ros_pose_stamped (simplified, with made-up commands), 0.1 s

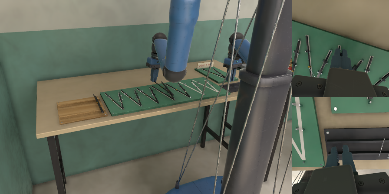R 334 -254 44, 0 1 -100, 16 -99 -1, 13. L 486 155 45, 2 13 -99, 9 -99 -13, 3. Base. Camera -701 674 547, 84 -33 -43, -37 -93 0
right_pose: {position: {x: 0.3342, y: -0.2539, z: 0.0443}, orientation: {x: -0.997, y: -0.081, z: 0.000, w: 0.004}}
right_gripper: {position: 0.0130}
left_pose: {position: {x: 0.4861, y: 0.1549, z: 0.0450}, orientation: {x: -0.997, y: -0.045, z: -0.012, w: 0.067}}
left_gripper: {position: 0.0030}
base: {forward: 0.0000, left: 0.0000, turn_left: 0.000}

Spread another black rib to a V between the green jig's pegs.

right_pose: {position: {x: 0.3314, y: -0.2808, z: 0.0441}, orientation: {x: -0.998, y: -0.060, z: 0.000, w: 0.001}}
left_pose: {position: {x: 0.4875, y: 0.1033, z: 0.0450}, orientation: {x: -0.997, y: -0.037, z: -0.013, w: 0.071}}
left_gripper: {position: 0.0000}
base: {forward: 0.0000, left: 0.0001, turn_left: 0.000}
